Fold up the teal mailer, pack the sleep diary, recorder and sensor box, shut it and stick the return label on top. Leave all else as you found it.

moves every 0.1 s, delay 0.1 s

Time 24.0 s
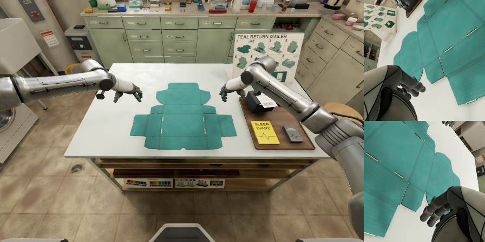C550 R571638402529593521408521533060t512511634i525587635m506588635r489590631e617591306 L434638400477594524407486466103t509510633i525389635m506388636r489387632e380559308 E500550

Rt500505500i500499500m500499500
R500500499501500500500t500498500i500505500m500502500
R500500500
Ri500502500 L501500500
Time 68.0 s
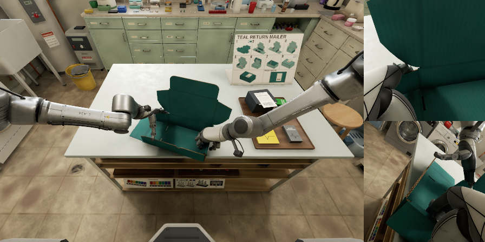C550 R533655341495599510406492533026t516534633i525575636m507576635r489574632e622549316 L481651364543584469478476405103t506540614i525357612m507357613r489357608e385564313 E500550

R503499499505500515500t500506498i499492498m500497499
R506499500505500512500t500506498m500497499 Li500501500
Rt500507499i500493499
R500499500500501501500t500506499i499491498m500497500r500499500
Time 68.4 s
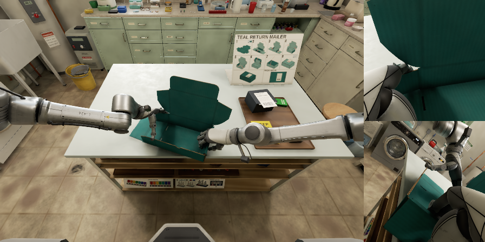C550 R533655341478596516409474531020t517537632i525573635m507574634r489573631e636571298 L480651365543584469478476405103t506539615i525357612m507357613r489357608e384564313 E500550

R496501500498500494500t499507498i499489497m500496499
R496502501496500489500t500509497i499489497m500495499r500498500
R497503502495500485500t500512496i499489497e452437554
R498505501494500483500t501514496r500499500
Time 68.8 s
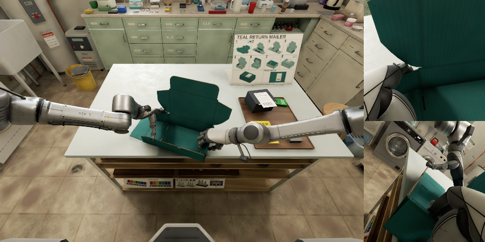C550 R532655341487598513407483532019t516536633i525571635m507571634r489572631e625553314 L480651365543584469478476405103t506539615i525358612m507357613r489357608e385564313 E500550

R499507501494500481500t501515495r500498500
R500508502494500481500t501517494i499489497
R500509502494500481500t501518494i499488497m500496499
R500510502495500482500t501519494i499486497r500498500e440477520
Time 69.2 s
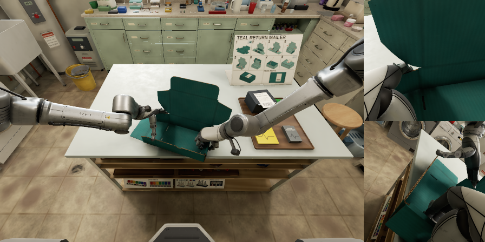C550 R532656342511599505406509533020t516536633i525572635m507572634r489570631e598533329 L481651365544584469478476405103t506539615i525358612m507357613r489357608e385565314 E500550

R502511501496500487500t502520493i498486497m500494499e463491511 L499508501
R504510500498500493500t502522492i498486496r500498499e481500506
Rt502523492i498486496r500497499e493503503
Rt502523491m499496499 Li499501501
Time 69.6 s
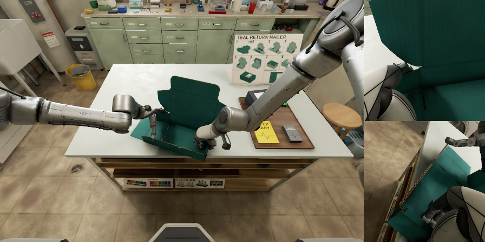C550 R532657342524597501408523532017t516536633i524568634m507569634r489568630e590529332 L481651365544584469478476405103t506539615i525358611m507357613r489357608e385565314 E500550

Rt502523491i499487496 Lt502484511
Rt502524491m500497499r500499500
Rt502524490i499486496m500496499r500499500
Rt502524490
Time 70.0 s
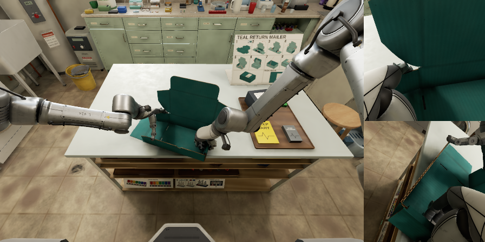C550 R533657342525597501408523532012t517538632i525566633m506567633r489566630e589529332 L481651365544584469478476405103t506540614i525358612m507357613r489357608e385565314 E500550

Rt502524490m500497499r500499500
Rt502523491i498489497m500498500
Rt501517494i498492498
R498501500500499502500t500505498i500497499m499500500
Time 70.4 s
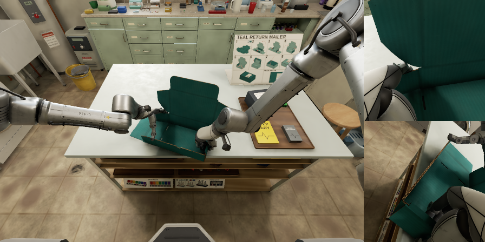C550 R533658342525597501408524532006t517541631i525562633m506564633r489565630e589529332 L481651365544584469478476405103t506540614i525358612m507357613r489357608e385565313 E500550

R498499500501500505500t500499500i501500500m500501500r500501500
R499497500502500507500t500499500i501501500m500502500r500502500
R499496500503500507500t500499500i500502500
Rm500502500r500502500
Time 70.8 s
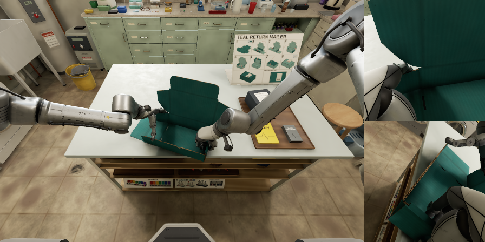C550 R533657341519598502407517533010t517537632i525563634m506565633r489566630e598533329 L481651365543584469479476405103t506540614i525358612m507357613r489357608e385564313 E500550

R499499500t500501499
R499499501500500501500
R500496500
R500482500
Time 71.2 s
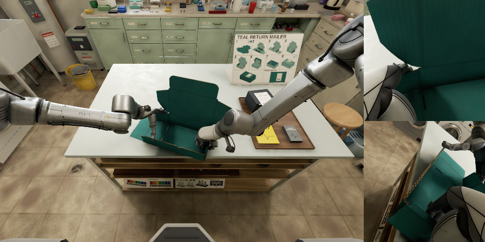C550 R533656341516599504407514533013t516536632i525564633m506566633r489568630e601533328 L481651365544584469478476405103t506540614i524358612m507357613r489357608e385565313 E500550

R500466500t501503499 Li501501501
R499456499
R501458499
R508473499
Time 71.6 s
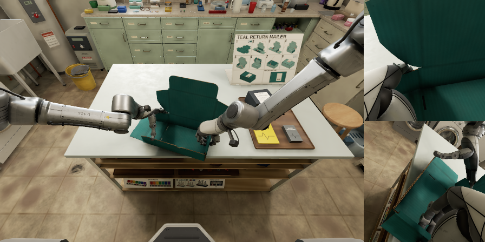C550 R533642341516599504406513533012t517537632i525564633m506566633r489568630e601518324 L480651364544584469478476405103t506540614i525358612m507357613r489357608e385565313 E500550

R514490498t500499500i500502500m500501500r500502500
R512502499t499494502i500504501m500503502r500503501
R505507499t499493502i500505501m500504502r500504501
R501508500t499494503i500505502m500504502 Lt502483512
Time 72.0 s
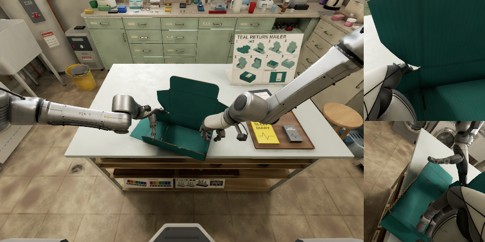C550 R537638341516599504407514533016t516535632i525567634m506568634r489570630e605517322 L480651365544584469478476405103t506540614i525358612m507357613r489357608e384565313 E500550

R500508500t499496501i500503501
R501510500i500505502 Li499500501
R502512500t500499500i500507502
Ri501509503
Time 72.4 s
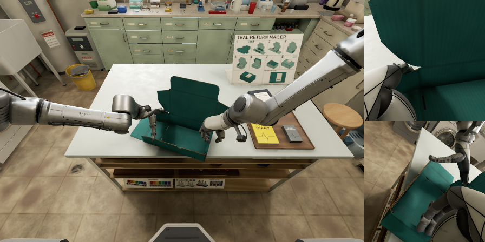C550 R536640342515599504406513533022t515530634i524564633m506571635r489572631e606519323 L481651365544584469478476405103t506539614i525357612m507357613r489357608e385565314 E500550

Ri501511504
Ri501513504 L499509501
R504510499i501515505 Li500502500
Ri502516505
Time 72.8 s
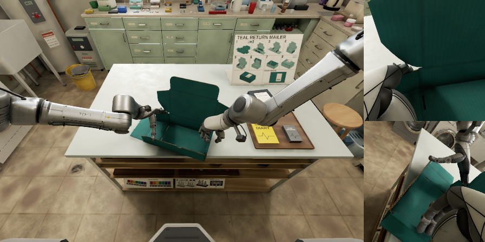C550 R536640342515599504406513533022t515530634i524564632m506571635r489572631e606520323 L481651365544584469479476405103t506540614i525357612m507357613r489357608e385565314 E500550

Ri502518505
Ri502519505
Ri502520505
Ri503521505
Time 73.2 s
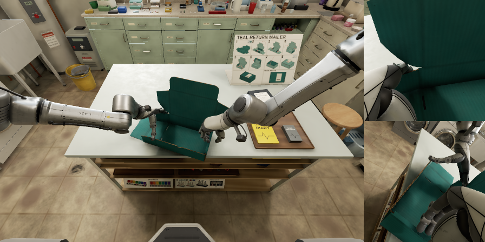C550 R536640342514599504406512533022t515530634i524565633m506571635r489572631e606520323 L481651365543584469479476405103t506540614i525359612m507357613r489357608e385565314 E500550

Ri503522505 Li500499500
Ri503523504
Rt500501500i502517504m500499500
R501505498501500500500i502513503r500499500
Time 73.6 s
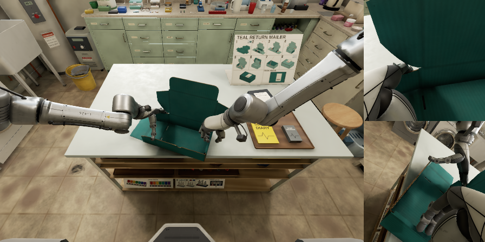C550 R536640342514599504406512533023t515530634i524566634m506571635r489572631e606519323 L481651365543584469478476405103t506540614i525357612m507357613r489357608e385565314 E500550

R498497496501501502500i502514503
R494501496502501504500i502515503
R491511499503501505500i500501500
R494521500503501506500i499493498e514537501
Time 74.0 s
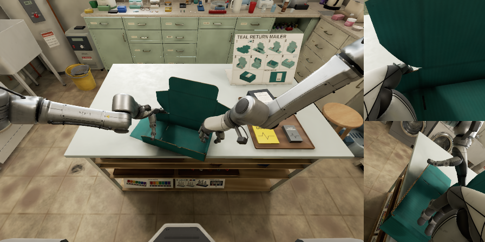C550 R534641340509599506406506534028t515531634i526580637m506570635r489571631e610524321 L480651365543584468478476405103t506540614i525358612m507357613r489357608e385564313 E500550

R498526500502501506500i499491498
R501519499
R501508499501500502500 L499508500
hold
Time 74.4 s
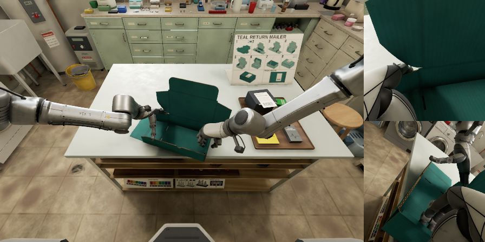C550 R533649340503600508406500535024t515531634i525571635m506570635r489571631e615536320 L480651364543584468478476405103t506540614i525358612m507357613r489357608e385565313 E500550

hold
Rt500503500i500496500m500496500r500496500
Rt501504500 Lr500500501
Ri500495500m500495500r500496500
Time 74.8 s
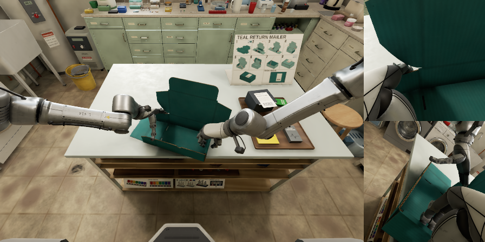C550 R533649340503600508406500535019t516533634i525568635m506567635r489568631e615537320 L481651365543584468478476405103t506540614i525358612m507357613r489357608e385565313 E500550

Rt501503500i500495500m500495500r500496500
Rt500503500i500495500m500495500r500496500
Rt500503500i500495500m500495500r500496500
Rt501503500i500495500m501500500r500496500
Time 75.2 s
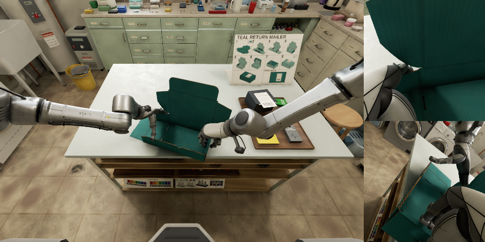C550 R533649340503600508406500535010t516537634i525563636m506563636r489563631e615537320 L481651365543584469478476405103t506540614i525358612m507357613r489356608e385565313 E500550

Rt501503501i499500500m500501500r500496500
Rt501504500r499500500
Rt500503499i499495499m500497499r500499500 Lr500501500
Rt501514494i499488496m500494497r500497499 Lt502482512
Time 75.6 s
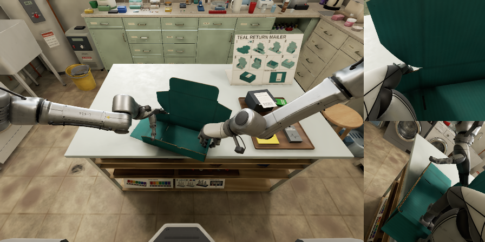C550 R533649340503600508406500535008t517539635i525563636m506563636r488563632e615536320 L481651365543584469478476405103t506540614i525358612m507357613r489357608e385565313 E500550

Rt502524489i497482493m500491496r500495498
Rt503528487i497481492m499491496r500494498
Rt503527488r500495498
Rt502527488 L500504498r500499500
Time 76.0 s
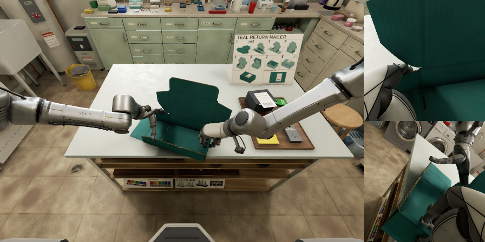C550 R533649340503600508406500535004t517540633i527560636m506561635r489561631e615537320 L481651365543584468478476405103t506539614i525358612m507357613r489357608e385565313 E500550

Rt502527488 L502499496
Rt502527487 L504495494
Rt503528487m500493497 L506493493504499498500t501486510
R501500500500495500500t503528488i494484493 L504495487503495498500t501490508
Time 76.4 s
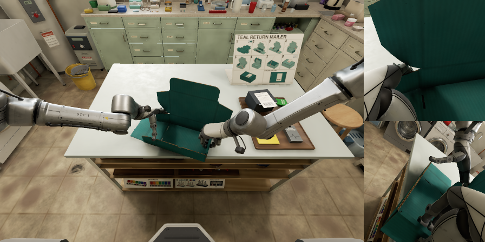C550 R534649340503600508406500535004t517539634i527558635m506559634r489560630e616536319 L482649362544585470478477405103t506532620i524357612m507357613r489356608e383565311 E500550

R502500501500490500500t503529487m500495498r500498499 L500498480502490498500t501493505
R502500502500487500500t503530487 L496501477502487499500t500497502
R501500502500486500500t503529487 L495502475502486499500t500500499i502502501
R501500502500486500500t503529487 L496502475501486499500t500503498i502502502e490524480
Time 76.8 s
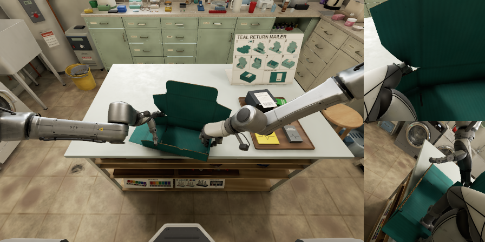C550 R534649341502600509402500519004t517539633i523559635m506560635r489560630e618538318 L480648354549584479494479402103t507529622i524356610m507357612r489356608e377575302 E500550

R501500503500486500500t502529487 L497502475501487499500t500504497i502503502m500501500
R500500503500486501500t502529487 L498502476501487500500t500505496i502503502
R499499503500487501500t502529487 L498502476500487500500t500505496
R499500503500487500500t502529487 L499502475500487500500t500505496i502502502
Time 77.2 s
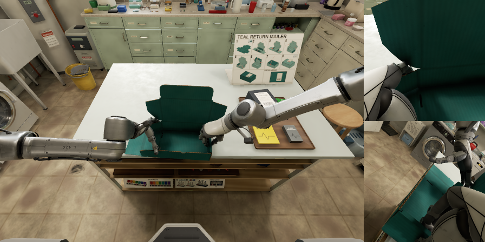C550 R535648342500600509400500499004t517539633i523559635m506560635r489560630e620542317 L479648345553584490514479403103t506535618i524357611m507358612r489356608e374583294 E500550

R498500504500486500500t502529487 L500502475500488500500t500504497i502502502
R497499504500486500500t502529487 L500502475500488500500t500503498
R496499503500487500500t501524490i499486494m500495498 L500502477500488499500e503518490
R497499502500491500500t500511497i500494498m500498499r500499500 L487498486498492499500
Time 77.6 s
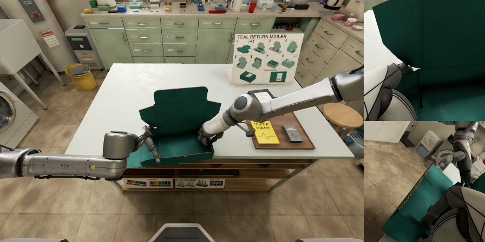C550 R534648344498600509402500480004t517539633i524559635m506560635r489560630e619545318 L479649336555583501532479408103t506539615i525358612m507358612r489356608e374592288 E500550

Rt500499500i499500500m500501500r500501500 L470493498497497499500
Ri499500500 L457493502496500499500
Ri499501500m500501500r500501500 L454495499496501499500i499499500e470460477
Rt500500499m500501500r500501500 L453497497496501499500i499498499e473460475
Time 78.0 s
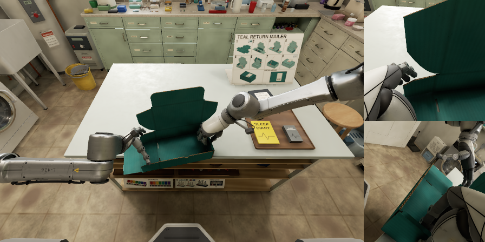C550 R533648344498600508403500476008t516537634i523561636m506561635r489561631e618545318 L464646335557582498534474410103t506539615i526359613m507358612r489356608e364580280 E500550

Rt500499500i500502500m500502500r500503500 L455497497496500499500i499500501m500501501r500502502e477462475
Rt499495500i500508499m500506500r500507500 L468499499t500497501i499505504m500504504r500505505e487475484
R500498499t500498500i501504499m500502500r500503500 L484501503499501500500t501493504i499508507m500507507r500509508
R501483500t499496500i501505500m500504500r500504501 L495502505500502500500t501492508i500510509m500510509r500510509
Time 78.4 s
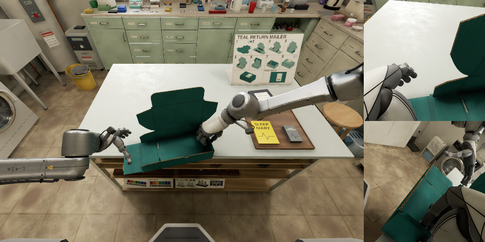C550 R533648344498600509403500476017t516534634i523567635m506566635r489566631e618545319 L450646336558581494533470410103t506535617i525363617m507361616r489361613e357569273 E500550

R500464500t499495500i501505500m500506500r500506501 L497501506501502501500t501490508i500511509m500511509r500511509
R489460501500505499500t499491500i501509500m500510500r500510500 L496501505501502501500t501489507i500511509m500511509r500511508
R474469502499511499500m500508500 L496501505t501488505i500511508m500511508r500511508
R462488504499516498500t499496500m500505500r500505500 L496501506500502500500i500511508m500511508r500511507
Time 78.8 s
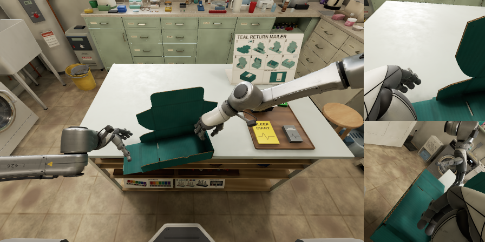C550 R528635345499600508401501484032t515526634i525575635m506574635r489575631e615533320 L448647338557582493531471409103t507523626i525376628m506375628r489375624e357569273 E500550

R459507505499519498500 L496502506i500512507m500511507r500511507
R466526501499517498500 L496502506500502500500t500498500i500512505m500511505r500511505
R477538497500514499500 L497501505501502500500t500497501i500512502m500511502r500511502
R489530496501509500500 L497500505t501494504i500511501m500511501r500511501
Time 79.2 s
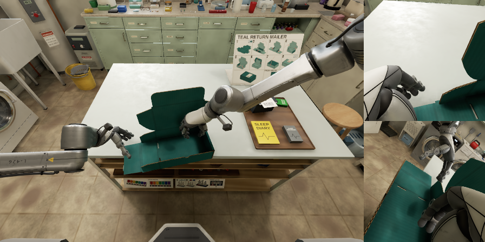C550 R515643346504600506400504508035t514525634i525576635m506576635r489577631e599532328 L447648341557582492528471408103t508517629i525391636m506390635r489390631e358567274 E500550

R497513497 L498501505501501501500t501491505i500510500m500511500r500511500
L498501505500502501500t501489503i500509500m500511500r500510500
L497501505500502500500t502488502i500510500m500511500r500510500
L496501505501502500500t501491500i500510500m500511500r500510500
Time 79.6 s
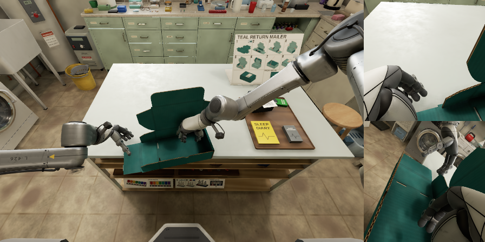C550 R514647346504600506401504511035t514525634i525576635m506576635r489577631e597535329 L445649343557582491526472408083t510504634i525404636m506404635r489403631e358567275 E500550

L496502505t501493500i500511500m500511500r500511500
L497501505500502500500t501492500i500511500m500511500r500511500
L497501505500502500500t502491500i500510500m500510500r500511500
L498500504t502489500i500505500m500505500r500505500
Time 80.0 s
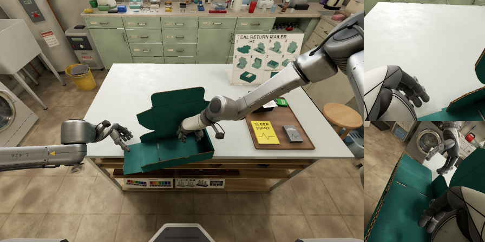C550 R514647346504600507401504511035t514525634i525576635m506576635r489577631e597535329 L444650346556582489523472407059t511494634i525418636m506418635r489417631e358566275 E500550

Lt502489500i500503500m500504500r500503500
Lt502489500
Lt500499500i500502500m500501500
Lt500491499i500507499m500503499
